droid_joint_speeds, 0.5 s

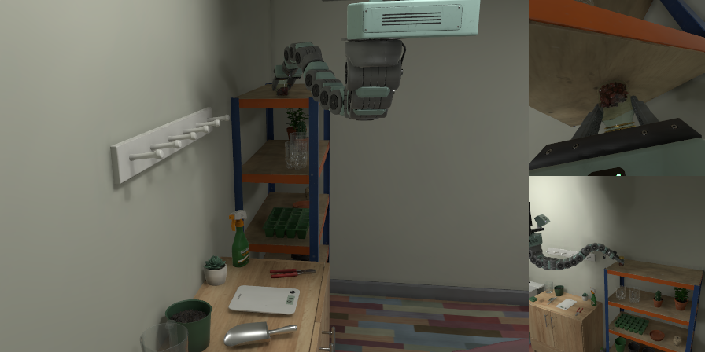R joints 84 28 -14 12 -9 -26 6, 492 -787 665, 36 -74 -57, 90 43 0, 59. Torso joints 526. Base. Camera 138 1452 839, 19 -95 -25, -98 -19 -3

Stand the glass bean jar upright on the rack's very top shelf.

[0.00, 0.00, 0.00, 0.01, 0.00, -0.01, 0.00, 0.19, 0.000, 0.000, 0.000, 0.000]
